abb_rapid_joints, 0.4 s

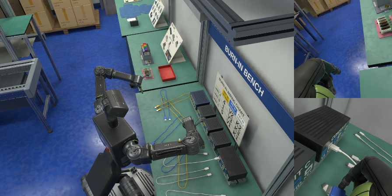R joints 99 33 -119 91 -106 99 -7, 520 -288 83, 27 -10 -96, -32 -95 1, 7, tips 16 31 124, 16 61 125, 7 45 63, -10 43 56, -22 42 51. L joints 132 62 -132 118 -107 101 -39, 428 401 201, 17 1 -99, 0 -100 -1, 72, tips 15 12 123, 15 -106 124, 6 -43 75, -10 -40 66, -21 -39 59. Torso joints 390. Base. Camera -217 -885 1498, 35 62 -70, 83 -55 -8
T_ROB_R: MoveAbsJ [99.2,32.6,-118.9,91.4,-105.5,99.5,-7.5], vmax, fine, tool0;
T_ROB_R: g_MoveTo 6.7;
T_ROB_R: Set_thumb [15.8,31.2,124.3];
T_ROB_R: Set_index [16.0,61.3,125.5];
T_ROB_R: Set_middle [6.7,44.6,62.9];
T_ROB_R: Set_ring [-10.0,42.7,55.8];
T_ROB_R: Set_little [-21.7,41.6,51.0];
T_ROB_L: MoveAbsJ [131.7,62.4,-131.8,117.9,-106.9,101.2,-39.4], vmax, fine, tool0;
T_ROB_L: g_MoveTo 71.8;
T_ROB_L: Set_thumb [15.2,12.3,123.0];
T_ROB_L: Set_index [15.5,-105.5,123.8];
T_ROB_L: Set_middle [5.7,-43.5,74.7];
T_ROB_L: Set_ring [-10.0,-40.2,66.2];
T_ROB_L: Set_little [-21.0,-38.7,59.2];
Set_torso [389.7];
Set_base [0.0,0.0,0.0];

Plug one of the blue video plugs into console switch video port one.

T_ROB_R: MoveAbsJ [101.4,40.4,-120.4,97.4,-106.6,100.9,-5.5], vmax, fine, tool0;
T_ROB_R: g_MoveTo 0.0;
T_ROB_R: Set_thumb [16.7,42.3,121.3];
T_ROB_R: Set_index [17.4,51.1,122.4];
T_ROB_R: Set_middle [6.6,44.6,63.0];
T_ROB_R: Set_ring [-10.0,42.6,55.7];
T_ROB_R: Set_little [-21.3,41.4,51.4];
T_ROB_L: MoveAbsJ [131.8,62.4,-131.8,118.0,-106.9,101.2,-39.3], vmax, fine, tool0;
T_ROB_L: g_MoveTo 71.9;
T_ROB_L: Set_thumb [15.0,12.0,123.1];
T_ROB_L: Set_index [15.4,-105.6,124.0];
T_ROB_L: Set_middle [5.7,-43.5,74.6];
T_ROB_L: Set_ring [-10.1,-40.4,65.9];
T_ROB_L: Set_little [-20.7,-38.7,59.2];
